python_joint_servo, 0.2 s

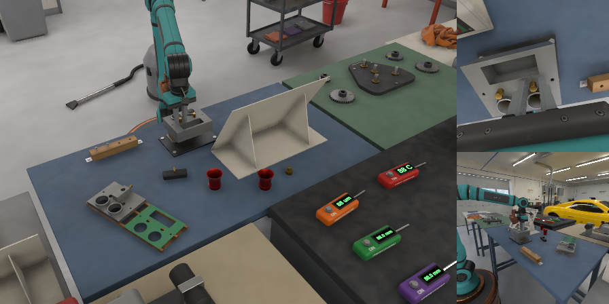R joints -4 -9 110 -1 82 161, 551 31 115, -4 -3 -100, 40 -92 1, 20. Base. Camera 1912 -6 1030, -77 12 -62, 16 99 0
arm.servo_j([-0.074, -0.159, 1.912, -0.024, 1.428, 2.812])
arm.gripper.move(0.020)
base.move(0.000, 0.000, 0.000)

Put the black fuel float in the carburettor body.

arm.servo_j([-0.072, -0.164, 1.891, -0.022, 1.447, 2.801])
